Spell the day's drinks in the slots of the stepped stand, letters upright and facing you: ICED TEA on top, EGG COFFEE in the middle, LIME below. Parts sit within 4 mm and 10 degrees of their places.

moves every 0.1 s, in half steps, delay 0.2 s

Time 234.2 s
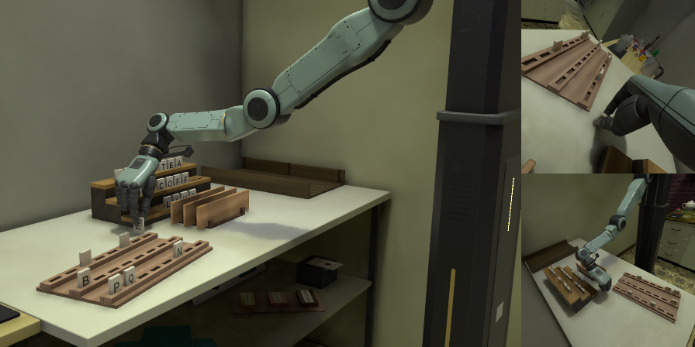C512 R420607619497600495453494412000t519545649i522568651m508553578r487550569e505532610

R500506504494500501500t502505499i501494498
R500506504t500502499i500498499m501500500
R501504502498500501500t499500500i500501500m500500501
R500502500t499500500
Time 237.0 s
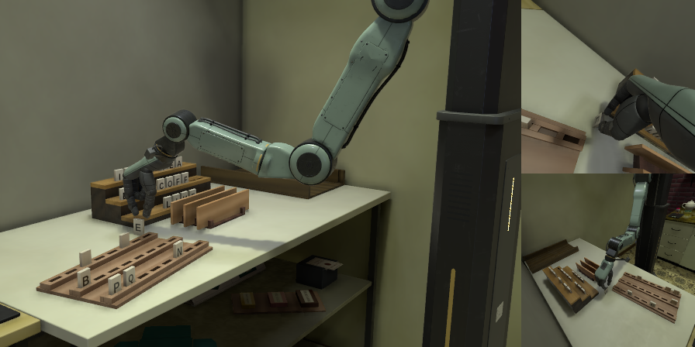C512 R422602618500600499419500559007t520538649i521575651m508552590r487548580e532561583

R499500498501568497500
R499500498501570497500
R500500500501574497500
R500500500501574497500
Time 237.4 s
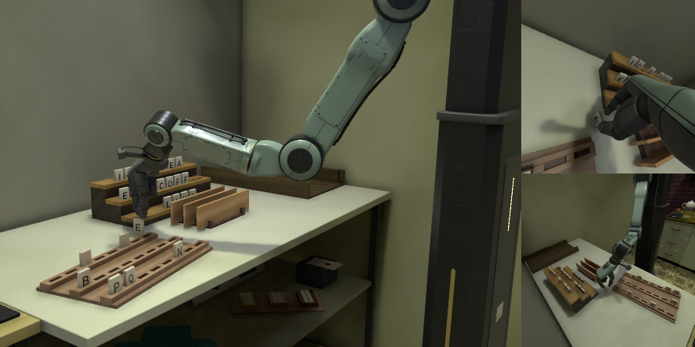C512 R422602618499600499459500591007t520538649i521575651m508552590r487548580e525558579

R499500498501574497500
R499500498501572497500
R500500500501564497500
R500498500499550498500
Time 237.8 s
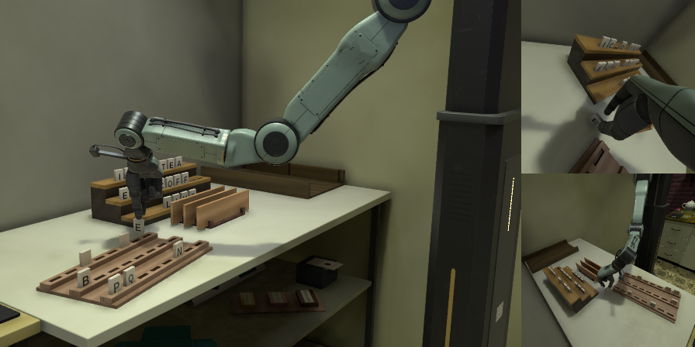C512 R422602618499600500514500599007t520538649i521575651m508552590r487548580e511548578

R500498500499526498500
R500498500499508498500
hold
hold
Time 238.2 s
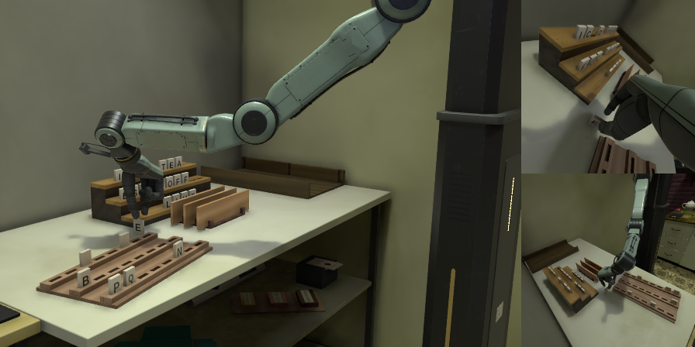C512 R422602618500600500543500590007t520538649i521575651m508552590r487548580e499537579

R497514502505500497500
R490526503510502497500t500503500i501496500
R490528503t500506500i501492500
R495522503502500499500
